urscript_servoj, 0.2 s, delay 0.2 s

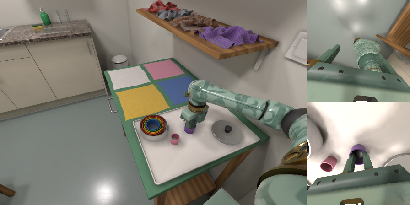R joints 20 63 -23 107 98 -109 61, 396 -416 850, 0 0 -100, -1 -100 0, 23. L joints 65 59 -77 138 105 -112 113, 321 218 914, 1 -1 -100, 0 -100 1, 110. Torso joints 334. Base. Head -33 42. Camera 137 -46 1377, 62 -40 -67, -54 -84 0
servoj([0.3507, 1.1054, -0.4071, 1.8614, 1.7092, -1.9024, 1.0624]) # right
rq_move(201) # right
servoj([1.1404, 1.0257, -1.3407, 2.4031, 1.8300, -1.9495, 1.9713]) # left
rq_move(0) # left
set_torso([0.334])
set_base([0.000, 0.000, 0.0000])
set_head([-0.5752, 0.7338])

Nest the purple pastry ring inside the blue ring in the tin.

servoj([0.3756, 1.1376, -0.4115, 1.8945, 1.7607, -1.9302, 1.1004]) # right
rq_move(185) # right
set_base([0.000, 0.000, 0.0003])
